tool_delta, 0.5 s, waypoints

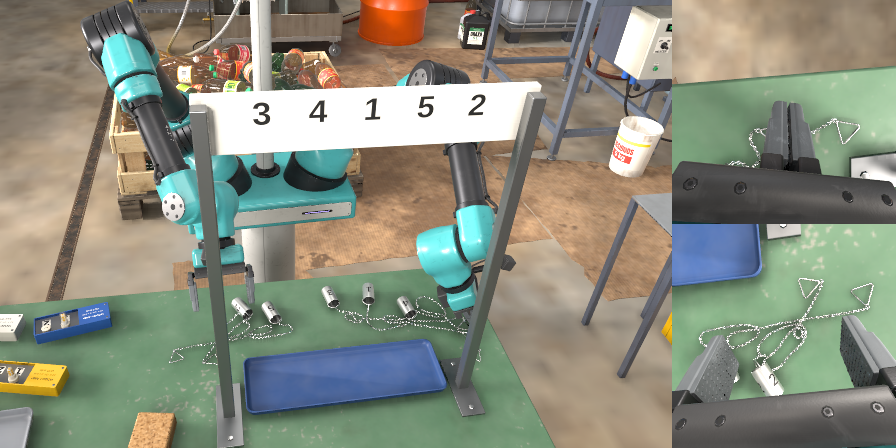R -182 821 845, 14 82 -55, -97 0 -25, 94. L 323 869 875, 50 86 -2, -7 1 -100, 1. Camera 910, 3 60 80, 100 -4 0

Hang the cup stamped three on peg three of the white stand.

R500500500 L512512510458500572499
